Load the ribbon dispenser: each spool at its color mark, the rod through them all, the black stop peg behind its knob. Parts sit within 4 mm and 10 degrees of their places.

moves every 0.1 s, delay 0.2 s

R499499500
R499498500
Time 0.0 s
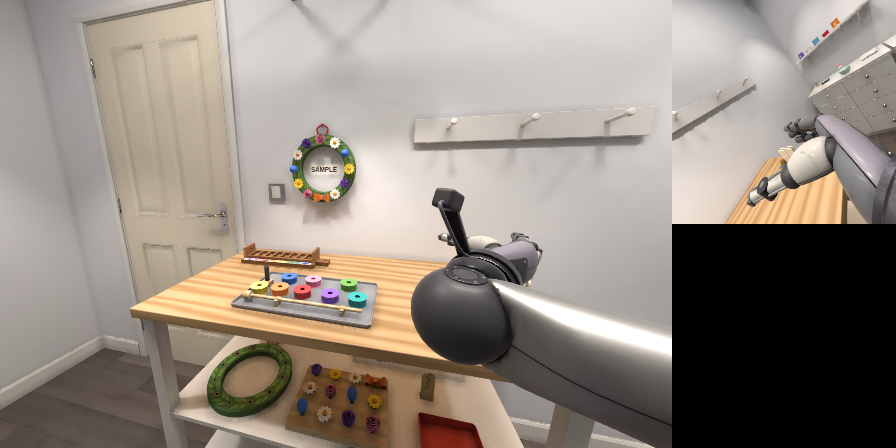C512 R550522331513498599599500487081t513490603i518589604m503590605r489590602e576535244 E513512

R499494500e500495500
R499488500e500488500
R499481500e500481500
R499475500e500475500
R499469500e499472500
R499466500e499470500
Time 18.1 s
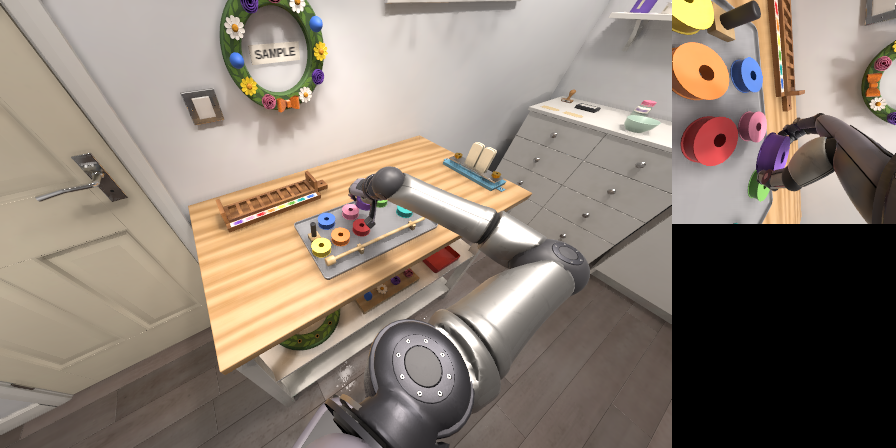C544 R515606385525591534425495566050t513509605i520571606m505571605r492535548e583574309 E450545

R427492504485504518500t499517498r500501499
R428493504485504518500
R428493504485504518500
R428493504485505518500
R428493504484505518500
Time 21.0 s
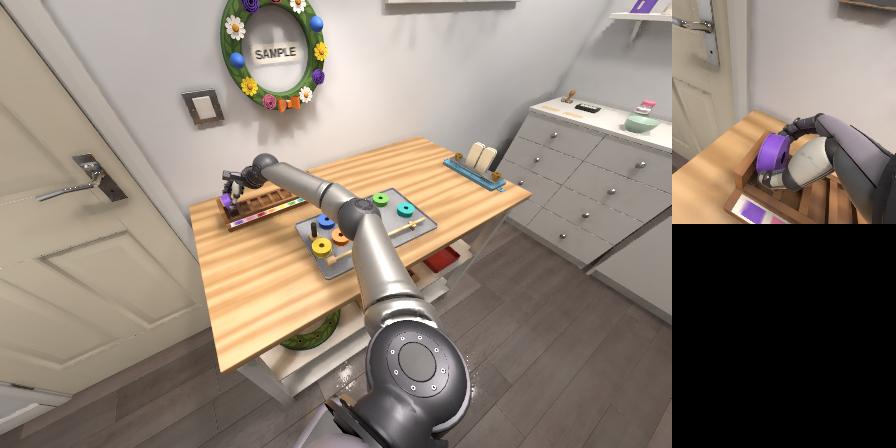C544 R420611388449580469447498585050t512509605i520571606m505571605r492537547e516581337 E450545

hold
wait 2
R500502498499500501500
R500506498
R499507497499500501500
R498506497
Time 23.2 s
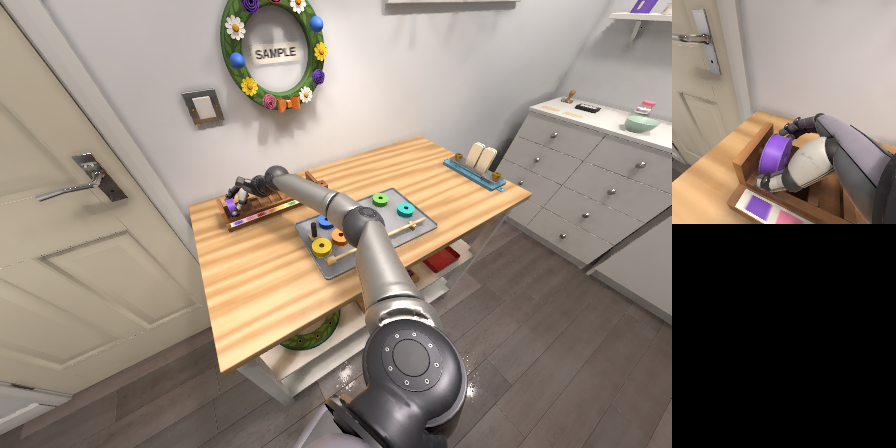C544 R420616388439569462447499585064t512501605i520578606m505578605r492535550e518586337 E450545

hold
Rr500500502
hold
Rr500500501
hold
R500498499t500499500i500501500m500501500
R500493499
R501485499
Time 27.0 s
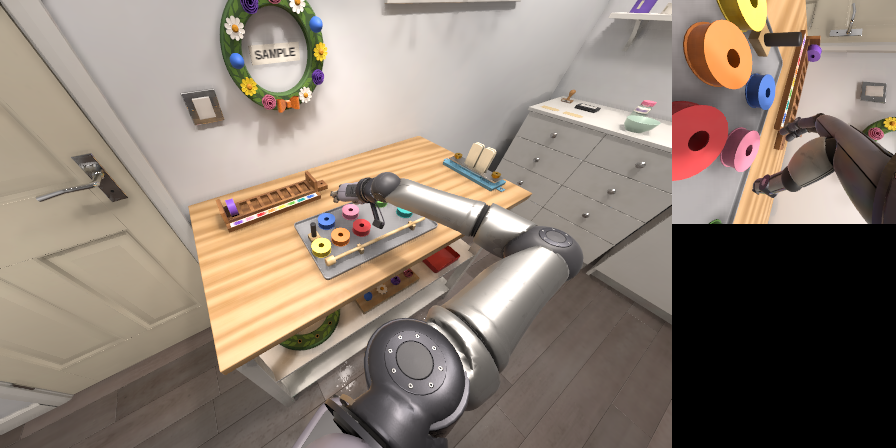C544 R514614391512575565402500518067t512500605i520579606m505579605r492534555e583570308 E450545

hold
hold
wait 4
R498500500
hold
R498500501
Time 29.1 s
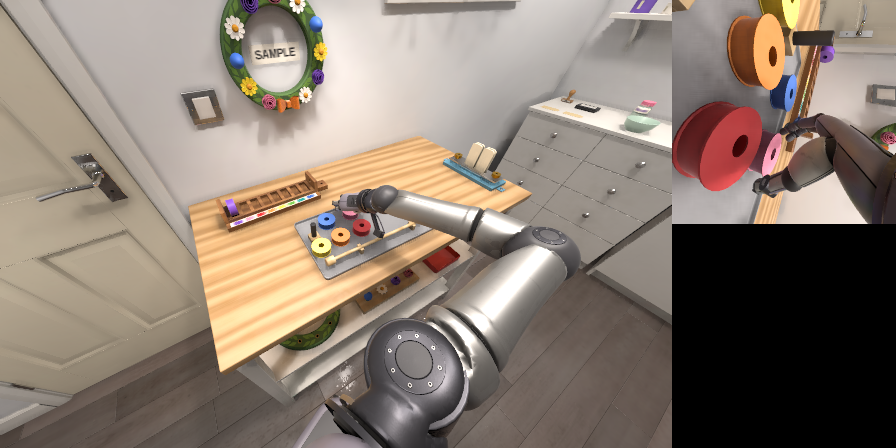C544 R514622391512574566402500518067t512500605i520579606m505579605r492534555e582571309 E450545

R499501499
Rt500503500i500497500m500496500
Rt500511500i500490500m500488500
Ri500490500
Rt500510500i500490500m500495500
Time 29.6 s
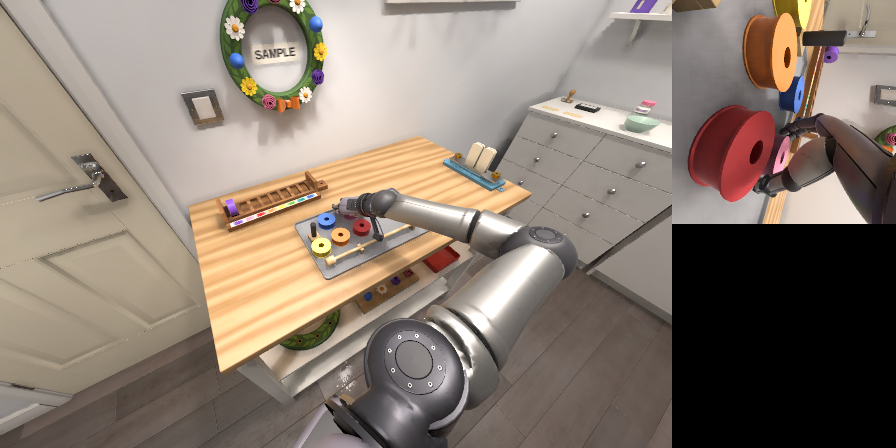C544 R514624391512574566402500518059t512503605i520576606m505575606r492534555e582571309 E450545

Rt500501500i500502500
Rt500507500i500499500m500496499r500500498
Rt501514499i500496500m500492498
Rt501516498i500494499m500491498r500500497
R499499500t501517498i500492499m500490498
R499494500t501517498i500491499m500489498r500500498
R498486499r500500498
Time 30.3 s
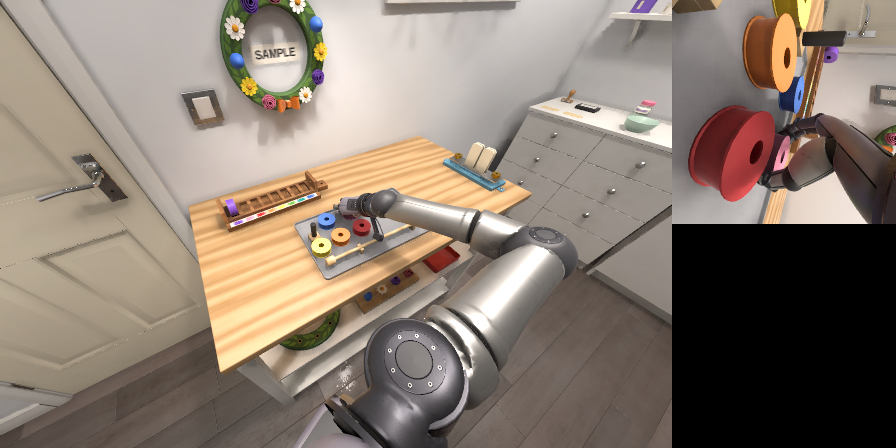C544 R514624391512575566402500518050t513508605i520571605m505570605r492534552e582571309 E450545

R493472500498501502500i499492500r500500498
R486461500496503504500
R474458501491505507500r500500498
R463462502487507510500
R455471502484509512500
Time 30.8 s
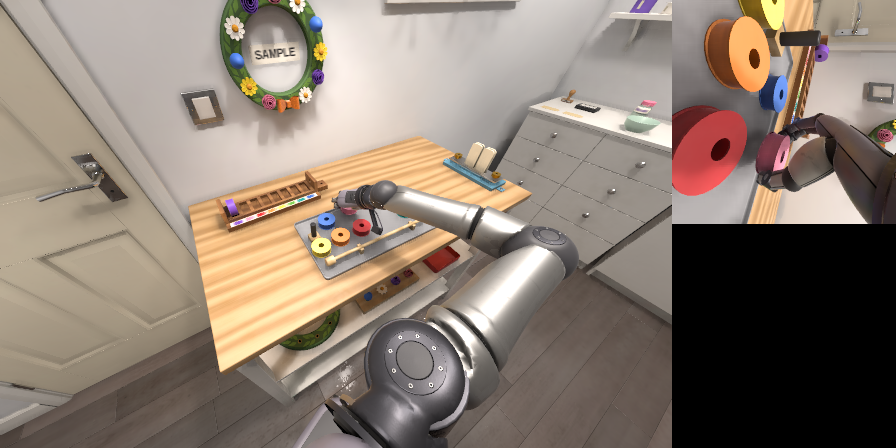C544 R509613391511579561402497521050t513508605i520571605m506570605r492534549e582571310 E450545

R451479503482510514500t500517498r500501498
R450485503482511514500
R449489503482511514500
R450491502482510514500
R450493502482510514500r500501499
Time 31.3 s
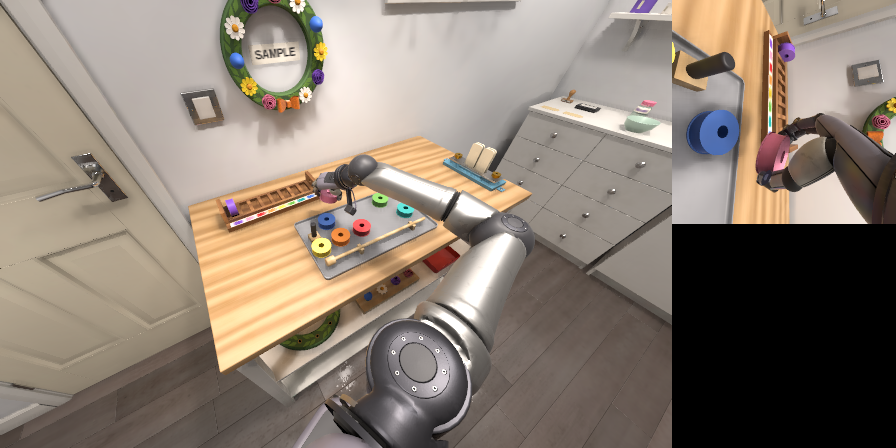C544 R493606392503591542407488535050t513508605i520571605m506570605r492535547e571573321 E450545

R450493503482510515500
R450493503482511515500
R450493503482511514500
R450494502482510514500
R450494502482510514500e462505517
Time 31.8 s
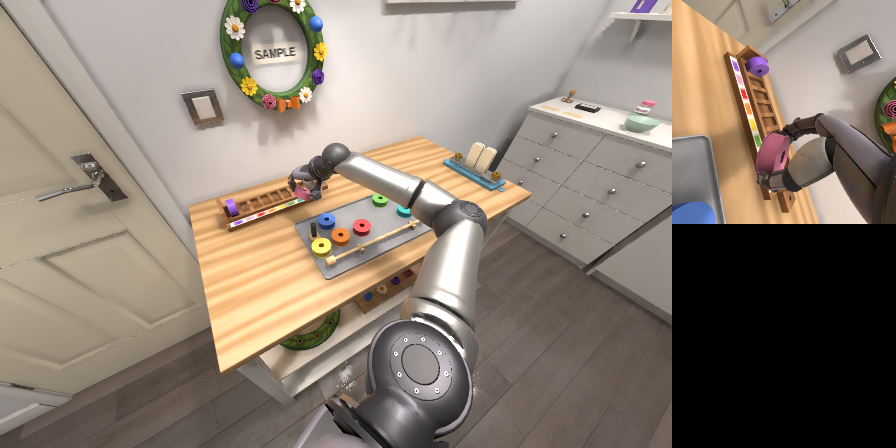C544 R471604392488598516417482553050t513508605i520570605m506570605r492536546e558575330 E450545

R450494502482510515500
R451494502482511514500
R451494502482511514500
R451495502482511514500
R451496502482510515500
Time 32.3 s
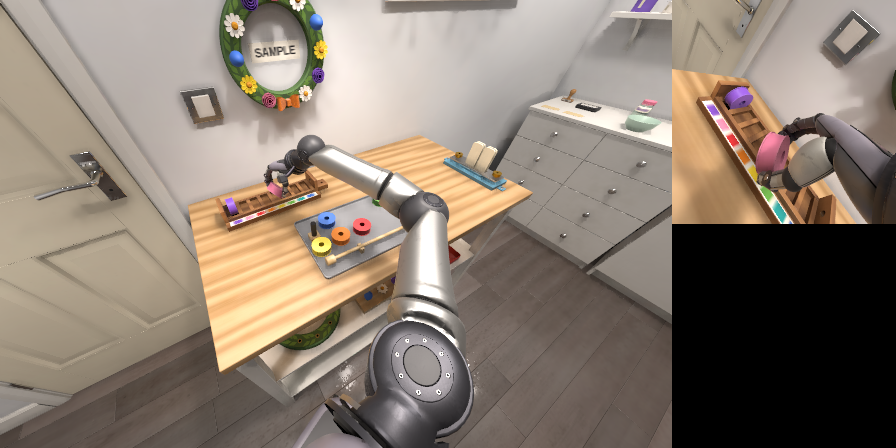C546 R451602388473596496429482568050t513508605i520570605m506570605r492536546e539576331 E450545

R451499502482510515500e459508505
R452504502482510514500e460511503
R456515501484510513500
R462524501486509511500
R474527500491506508500
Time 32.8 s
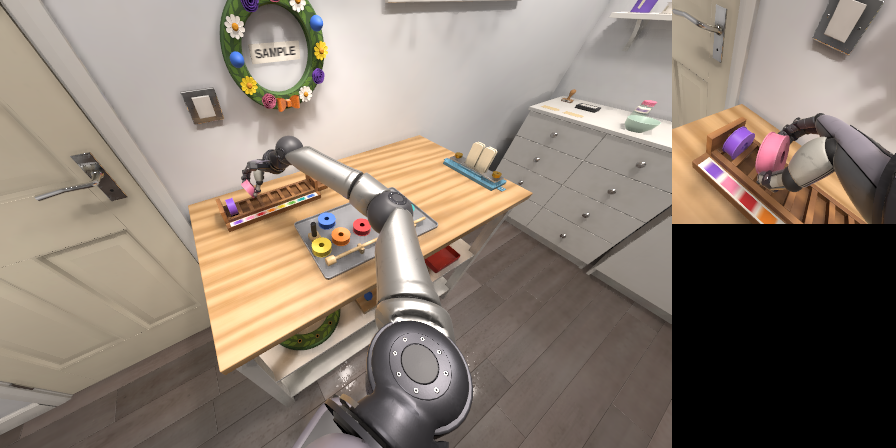C544 R434602393454586478440488579050t513508605i520570605m506570605r492536546e527578338 E450545

R486523500
R495515499
hold
hold
R500500499500500500500
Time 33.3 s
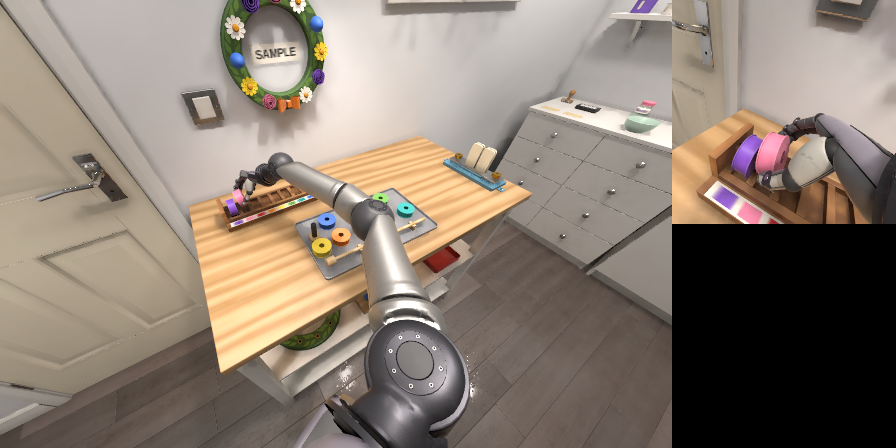C544 R428611393447581474445491583050t513508605i520570605m506570605r492536546e522582338 E450545

hold
R500499499
hold
R500502499499500501500
R499506499
R498507499499500502500
R497506498
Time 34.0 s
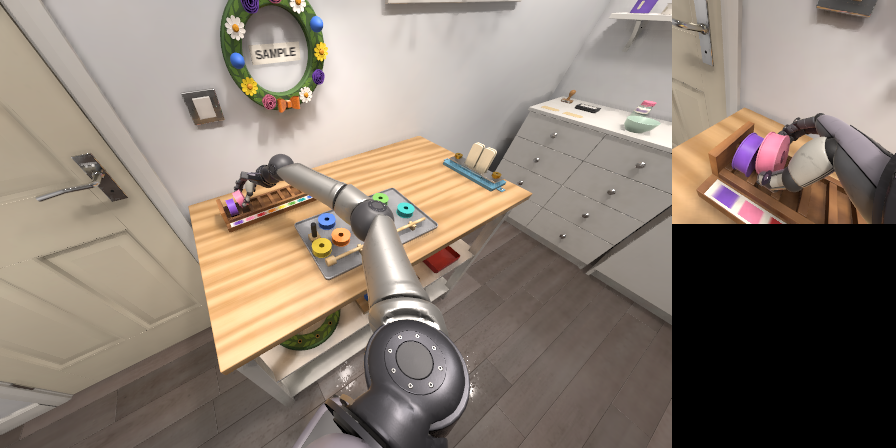C544 R427612393446580473445492583050t513508605i520570605m506570605r492536546e522583338 E450545

R497504497
R498503497
R500503498498500504500
R502505500495500508500
R504507501493500511500
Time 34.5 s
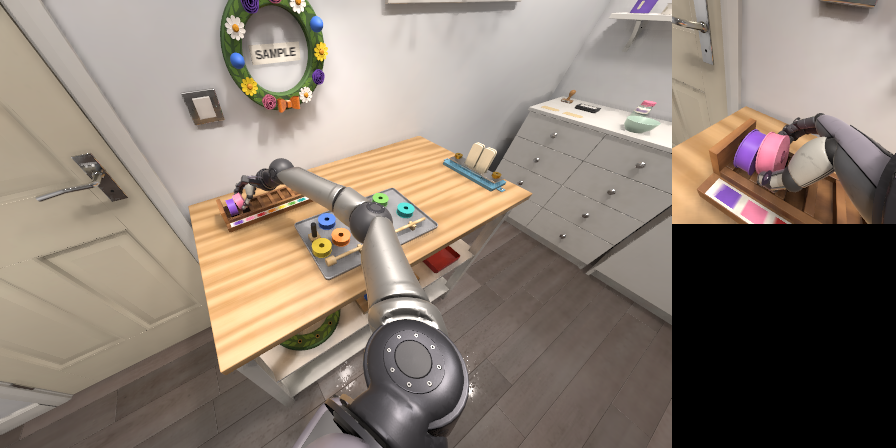C544 R427614392445579472445491583050t512508605i520570606m506570605r492536546e522584338 E450545

R505508502493500511500t501513499i500495500m500492499
R503506501t500504500i500498500m500497500
R502503500t500499500i500501500m500501500
Rt500498500i500502500m500502500
Rt500497500i500503500m500503500
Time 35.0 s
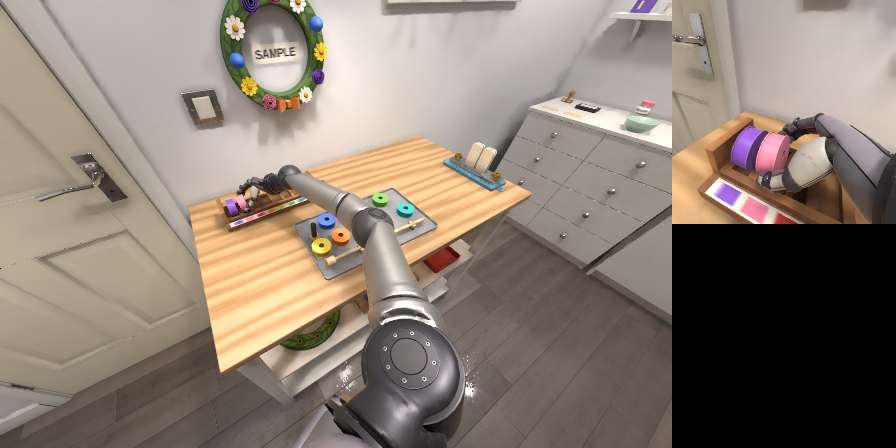C544 R428616393436570467447491584053t512506605i520572606m506571605r492536546e523588337 E450545

Rt500496500i500504500m500504500
Rt500495500i500506500m500506500r500499504
Ri500504500r500499505
Rr500500505
Rr500499505
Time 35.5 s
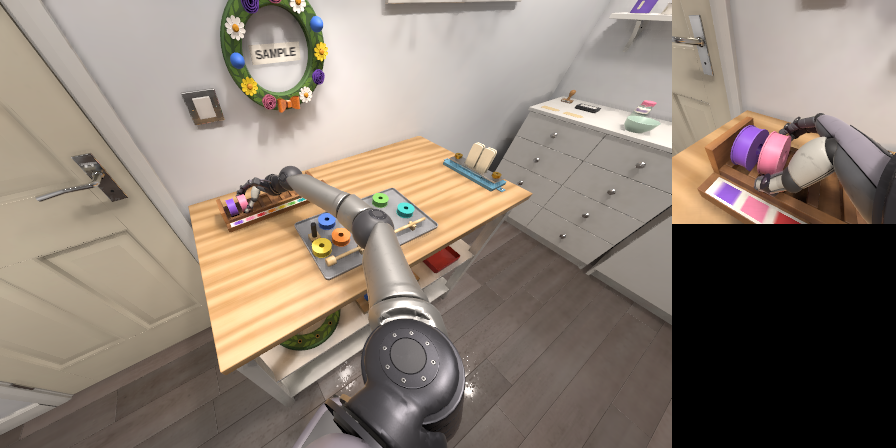C544 R428616393436569467447491584064t512501605i520578606m506577605r492535549e523588337 E450545

Rr500499504
hold
hold
Rr500500501
hold
R501498498
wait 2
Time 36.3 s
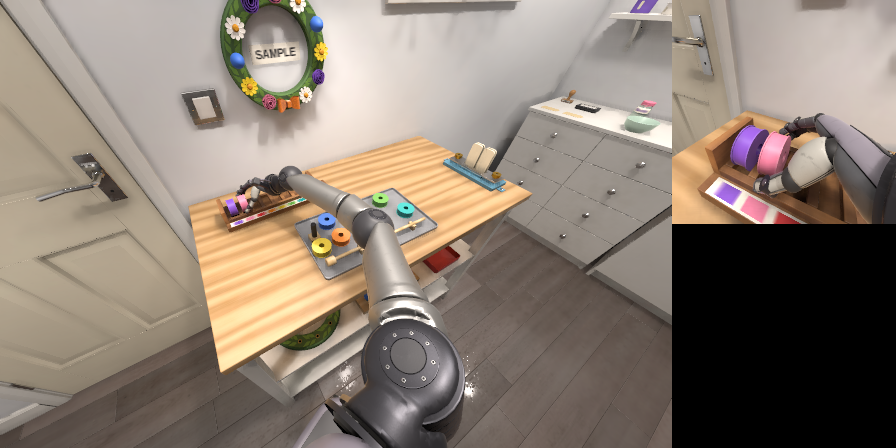C544 R428616393436569467447491584065t512500605i520578606m506578605r492534555e523588337 E450545

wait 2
R500493499t500499500i500501500m500501500
R501485498
R508472497502499498500
R516462494505498494500e519485501
R530462492510497490500e531481501
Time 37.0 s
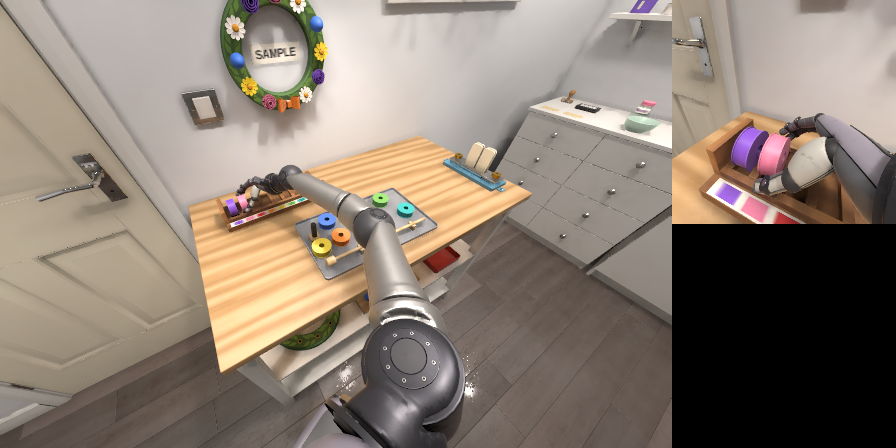C544 R428614393436569467447491584067t512499605i520579606m506579605r492534556e524586337 E450545

R540469488513496486500e540481498
R548479487516495483500e545483495
R551489486517495482500
R552494485517495481500
R552497485517495481500
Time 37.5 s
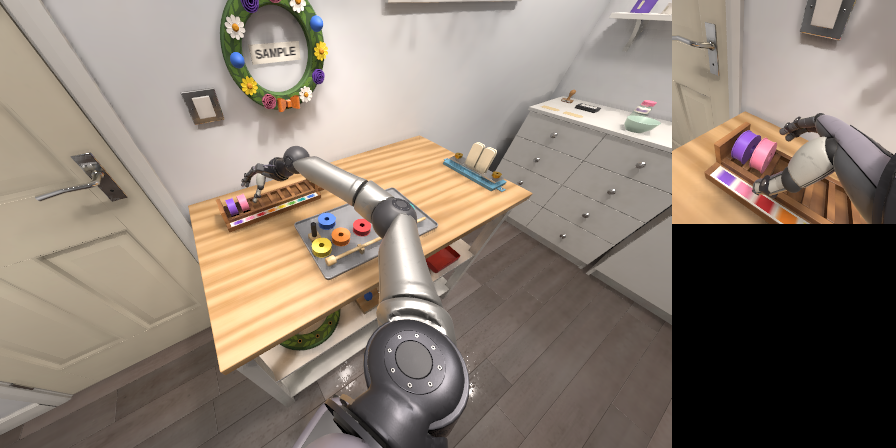C544 R444602390451584477440487579067t512499605i520579606m506579605r492534556e539579337 E450545

R553499485517495481500
R553500485517494481500
R552501485517494481500
R552501485517494480500
R552501485517495480500
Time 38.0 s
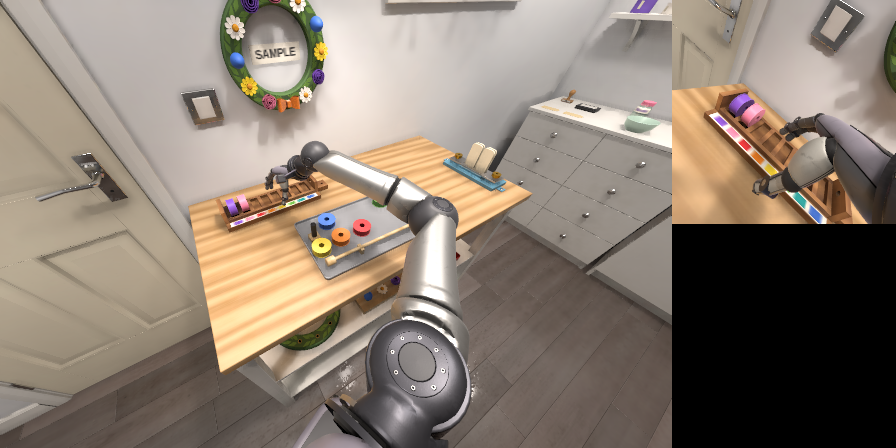C544 R465603385475597496432485572067t512499605i520579606m506579605r492534556e555575332 E450545

R552501485517495481500
R552501485517495481500
R551501485516495481500
R551502484516495481500
R551503484517495481500e532490467
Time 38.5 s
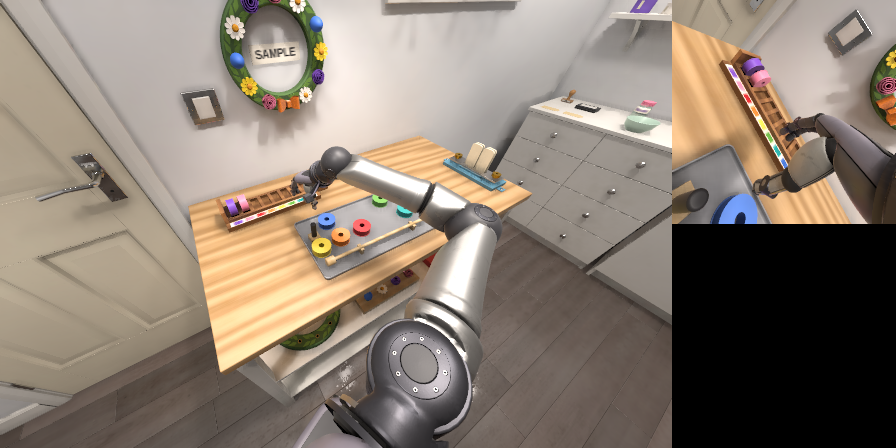C544 R486603381499598519424487563067t512499605i520579606m506579605r492534556e569573323 E450545

R552503485517495481500
R552504485517495480500
R552506485517495480500
R551511485516495481500
R546521487515495483500
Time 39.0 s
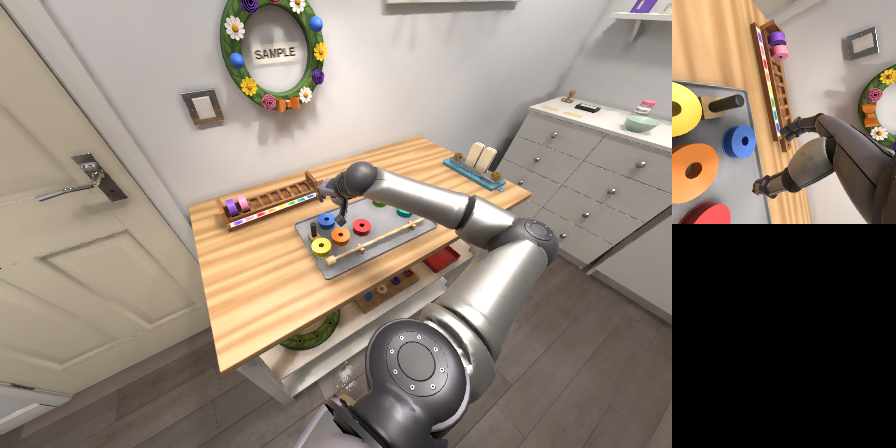C544 R505605377519590539418492556067t512499605i520579606m506579605r492534556e582570309 E450545

R539529489513496486500
R526531492508497490500
R514526495
R505517497
R501509499
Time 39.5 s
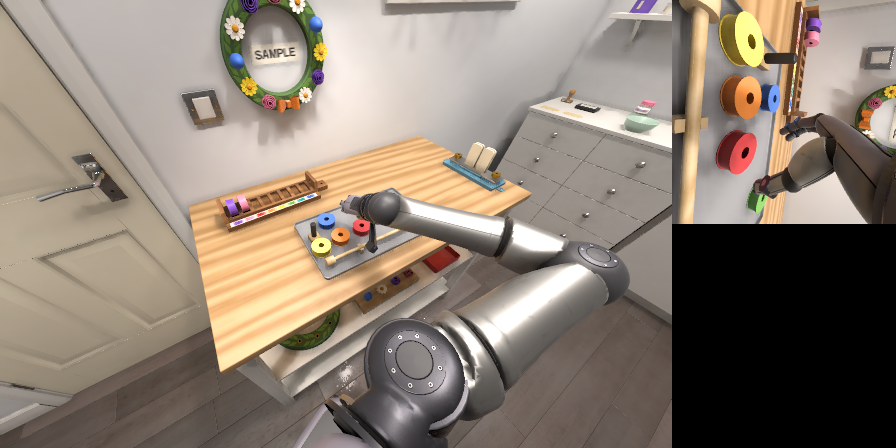C544 R521613374532576556414499551067t512499605i520579606m506579605r492534556e589568297 E450545

hold
hold
hold
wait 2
R498500500
R498500501501500500500
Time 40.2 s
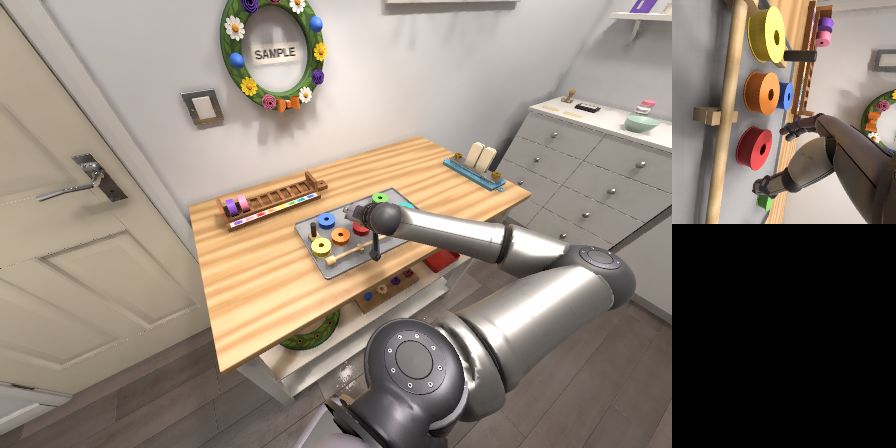C544 R522616374533576556414500550067t512499605i520579606m506579605r492534556e589568297 E450545

hold
hold
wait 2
R499503499
R499507499
R499513499
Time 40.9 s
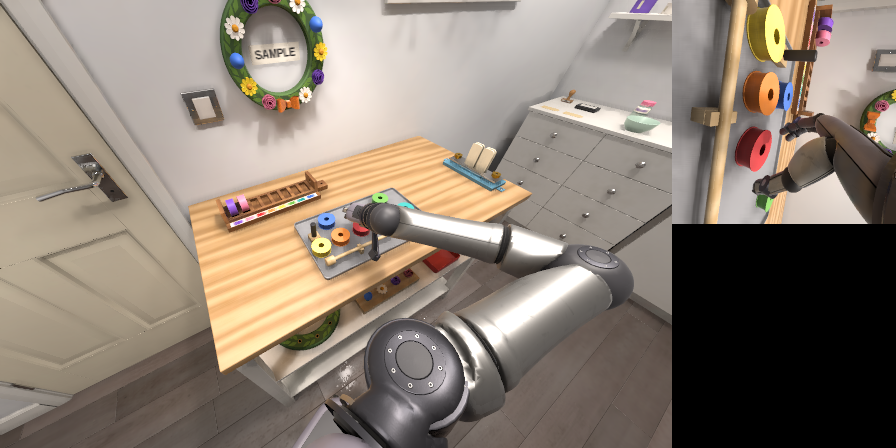C544 R522617374533575557414499550067t512499605i520579606m506579605r492534556e589568298 E450545

R499518499
R499518500
R499516499
hold
R499505499
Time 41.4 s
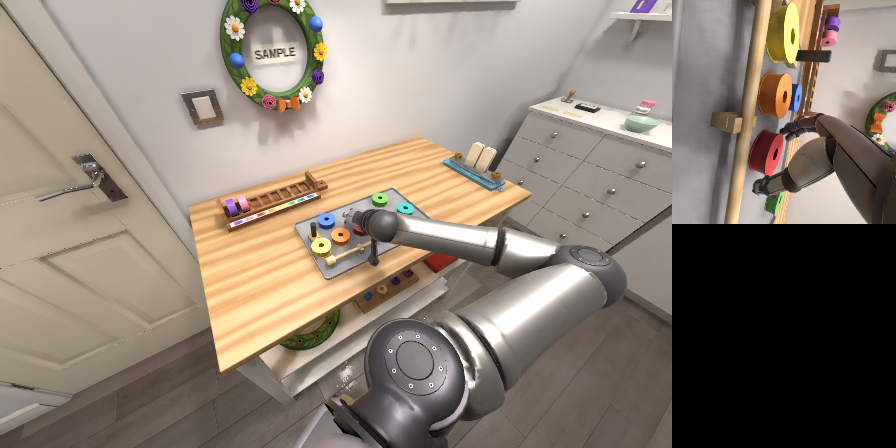C544 R522623374533575557414499550067t512499605i520579606m506579605r492534556e588570299 E450545

hold
Rt500504500i500497500m500496500
Rt500512500i500489500m500488500
hold
Rt500510500i500490500m500495500
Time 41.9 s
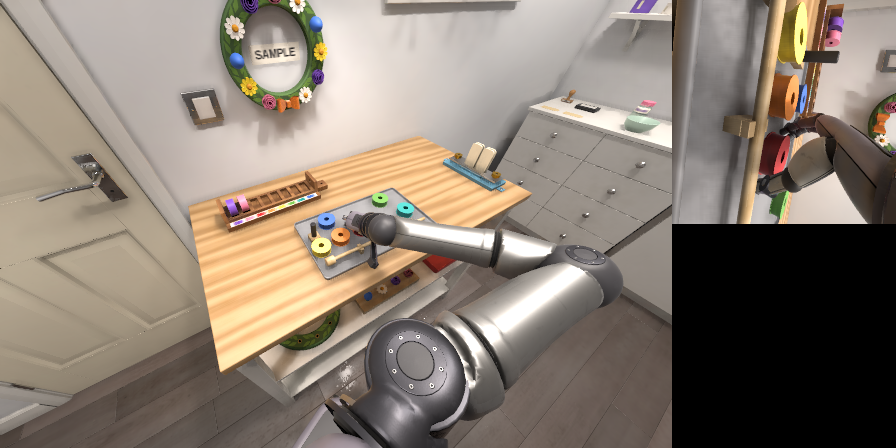C544 R522624374533575557414499550059t512503605i520575606m506574605r492534556e588570299 E450545

Rt501500500i500501500m500499500
Rt501507500i500499500m499496499r500500499
Rt501514499i499495500m499493499r500500497
Rt501518498i499493499m500491498
R499499500i500492499
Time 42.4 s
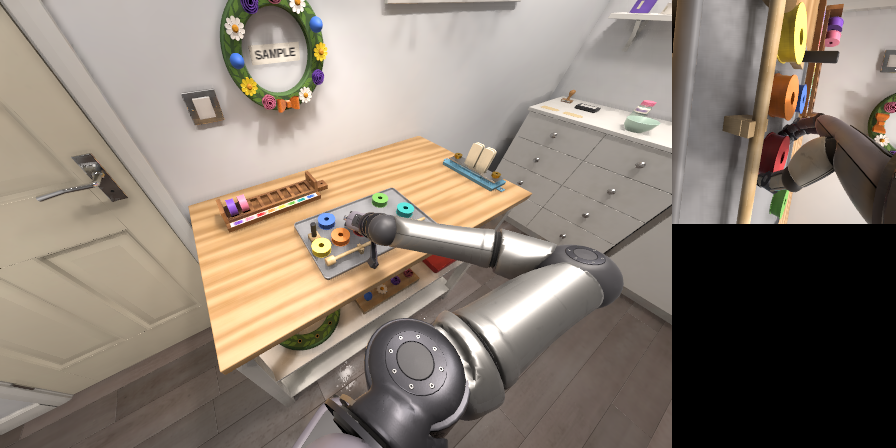C544 R522624374533575557414499550051t513507605i520571606m505571605r492534554e588570299 E450545

R499493500t501518498i500491499m500489498r500500498
R498485500499500500500r500500498
R493471502498501502500t500518498r500500498e500492500
R485461504496501505500r500500498
R472458509492503509500
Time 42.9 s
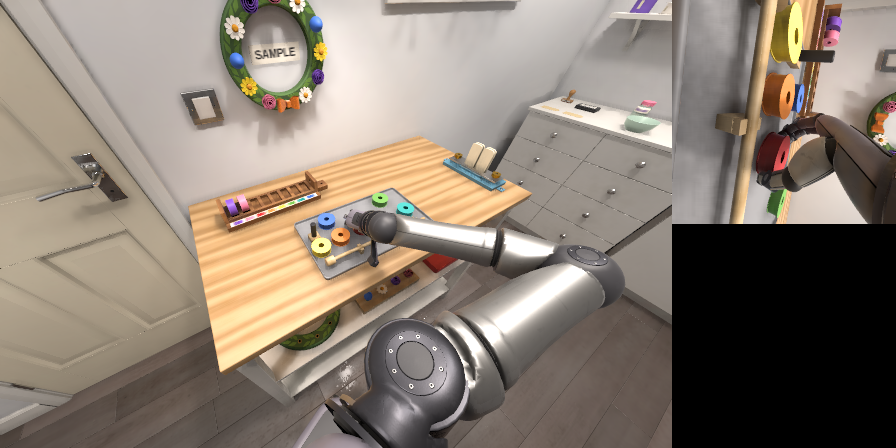C544 R521619374532576556414499551050t513508605i520570605m505570605r492534551e588569299 E450545

R460462512488504513500r500500498
R451471515485505516500
R446479516484505518500
R445485517484505519500r500501499
R445489517484505520500
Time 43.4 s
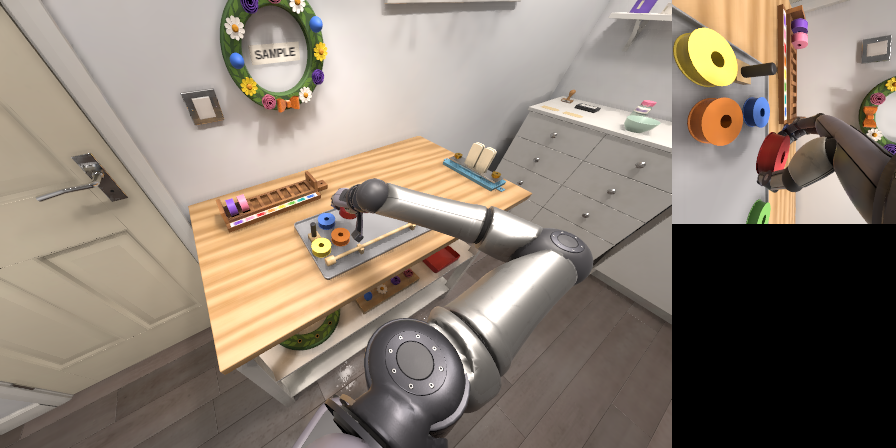C544 R505607379520589540418493556050t512508605i520570605m505570605r492534548e582570310 E450545

R445491517484505520500
R445492517484505519500
R445493517484505519500r500501499
R445493517484505519500
R446493517484505519500
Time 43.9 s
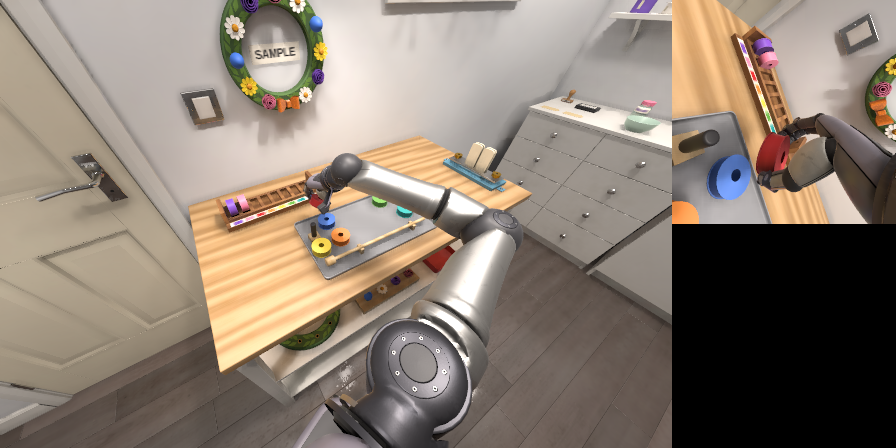C544 R485604384500598520424487563050t512508605i520570605m505570605r492535548e568573324 E450545

R446493517484506519500
R446494517483506519500
R446494517484506519500
R446494517484505520500
R446495517484505520500e454509514
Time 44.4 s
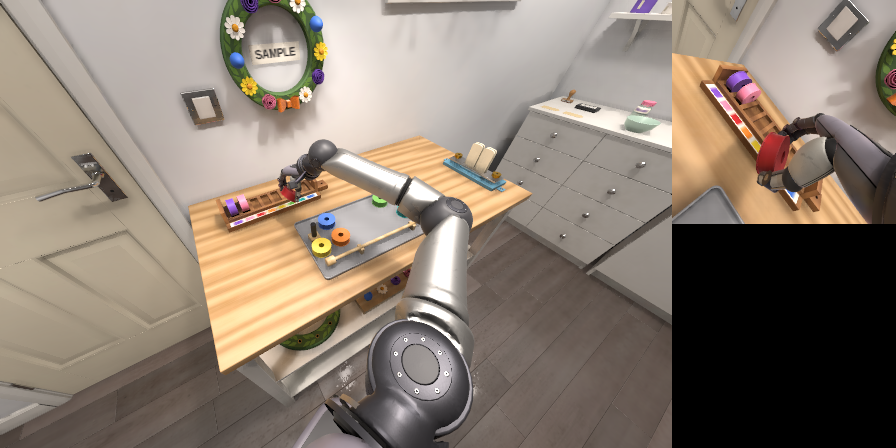C544 R464602390476597498432485572050t512508605i520570605m505570605r492536547e552575333 E450545

R447498517484506520500e454512512
R448504516484506519500e452515510
R452514514486505517500
R459523512488504515500
R472527508492503510500
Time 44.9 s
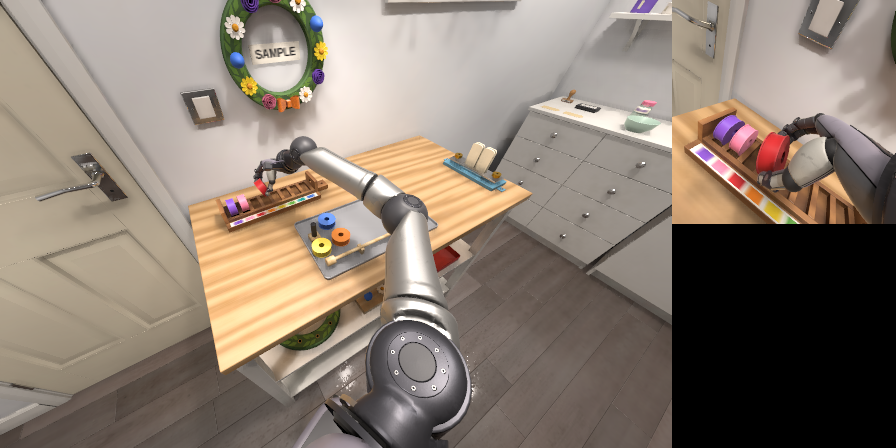C544 R441603396451584479442486580050t512508605i520570605m505570605r492536547e534579338 E450545

R485524504
R494516501
hold
hold
hold
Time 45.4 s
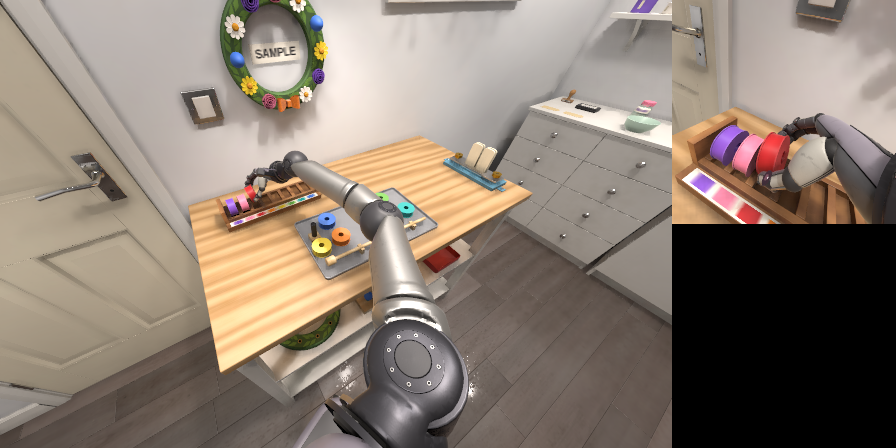C544 R435610397445579475445487582050t512508605i520570605m505570605r492536547e527583338 E450545

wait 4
R501498498
R501498497
hold
hold
hold
